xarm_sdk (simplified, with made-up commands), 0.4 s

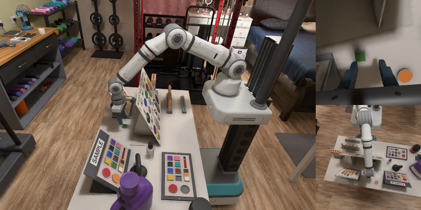R 675 132 874, -10 2 -99, 21 98 0, 40. Camera 553 981 1607, -7 -80 -59, -100 5 5
arm.set_servo_cartesian([674.7, 131.6, 873.5, -179.9, -5.7, 167.9])
arm.set_gripper_position(313)

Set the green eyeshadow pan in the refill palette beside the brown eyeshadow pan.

arm.set_servo_cartesian([668.8, 112.0, 844.3, -179.9, -5.7, 167.9])
